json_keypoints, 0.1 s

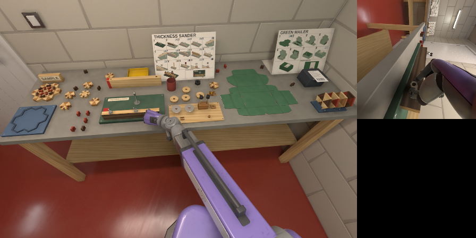R 520 534 45, 72 38 -58, -39 91 12, 0, tips 15 31 122, 16 59 122, 7 33 76, -8 29 69, -17 31 61. Base. Camera 26 197 781, 57 20 -80, 33 -94 0
{"arm": {"points": [433.3, 488.3, 114.8, 523.7, 524.8, 44.2, 515.9, 543.2, 46.6], "thumb": [15.0, 31.3, 121.8], "index": [16.5, 59.4, 121.8], "middle": [6.6, 33.3, 76.1], "ring": [-7.9, 29.0, 68.8], "little": [-17.0, 30.9, 61.0]}, "base": [0.0, 0.0, 0.000]}

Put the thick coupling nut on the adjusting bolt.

{"arm": {"points": [434.6, 487.8, 113.8, 524.8, 525.5, 43.5, 517.0, 543.8, 46.1], "thumb": [16.4, 38.8, 119.7], "index": [16.7, 54.7, 120.3], "middle": [6.6, 33.3, 76.0], "ring": [-8.1, 29.0, 67.6], "little": [-16.4, 31.0, 61.4]}, "base": [0.0, -0.3, 0.000]}
